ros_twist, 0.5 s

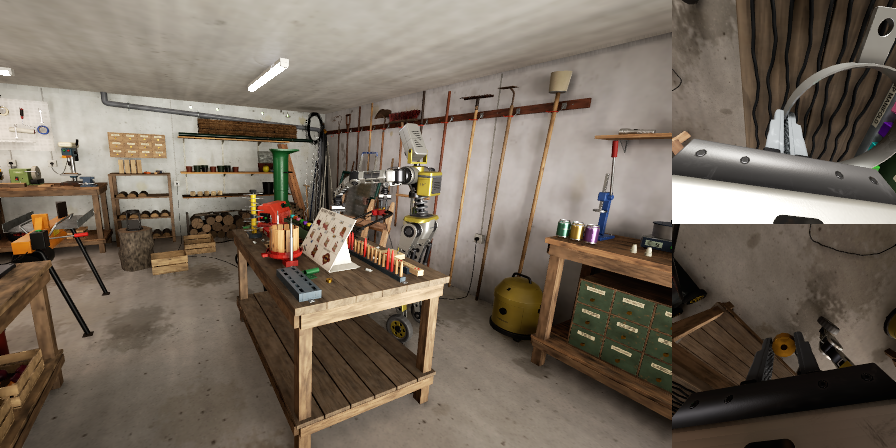R 451 -217 910, 1 0 -100, -71 -71 -1, 29. L 554 273 846, 0 -1 -100, 45 89 -1, 4. Base. Camera -1097 2058 1346, 67 -72 -21, -73 -69 3

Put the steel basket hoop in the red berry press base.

right_twist: {linear: {x: -0.001, y: 0.015, z: 0.031}, angular: {x: 0.00, y: 0.00, z: 0.00}}
right_gripper: {position: 0.000}
left_twist: {linear: {x: -0.001, y: -0.002, z: 0.026}, angular: {x: 0.00, y: 0.00, z: 0.00}}
left_gripper: {position: 0.000}
cmd_vel: {linear: {x: 0.000, y: 0.000}, angular: {z: 0.000}}
